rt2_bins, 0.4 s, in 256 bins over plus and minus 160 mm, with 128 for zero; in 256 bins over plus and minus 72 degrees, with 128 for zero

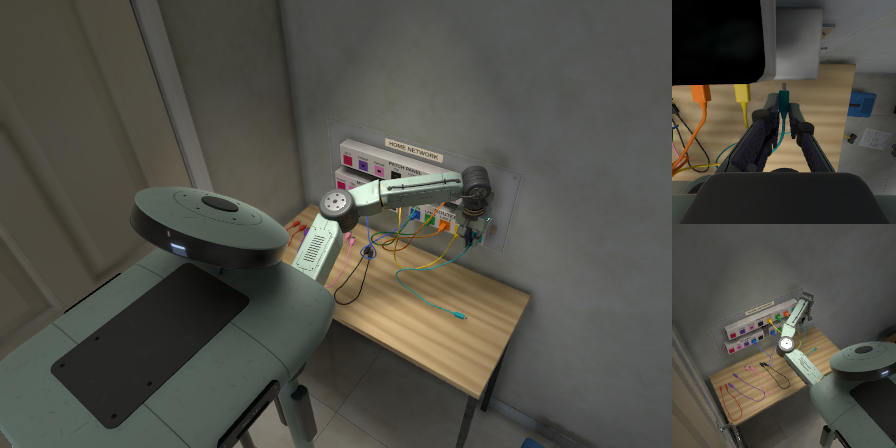R 826 -207 203, 21 0 -98, 0 -100 0, 12. Base. Camera -167 -499 1123, 59 48 -65, 59 -81 -6

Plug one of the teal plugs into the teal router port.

0 134 128 128 128 128 128 254 128 128 128
